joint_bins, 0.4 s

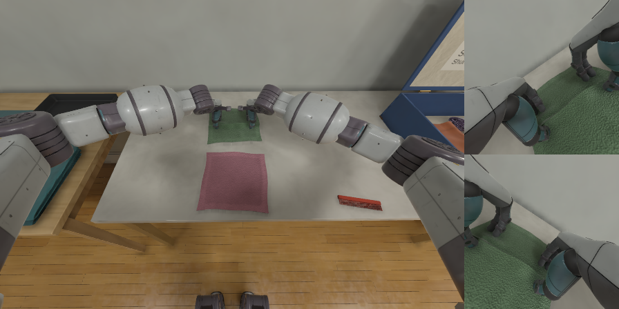R joints 82 36 -73 92 34 -63 58, 827 -93 22, 2 4 -100, 100 6 2, 33, tips 22 32 153, 30 86 154, 6 86 154. L joints 92 35 -87 91 37 -59 66, 826 75 22, 2 -3 -100, -100 7 -2, 36, tips 22 -30 153, 30 -85 154, 6 -88 154. Torso joints 474. Base. Head 0 54. Camera 191 0 625, 58 0 -81, 0 -100 0

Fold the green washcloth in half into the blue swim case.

128 128 128 128 128 128 128 77 128 131 127 128 128 128 128 128 128 128 128 128 128 128 128 128 34 128 125 127 128 132 127 128 131 128 128 128 128 128 128 128
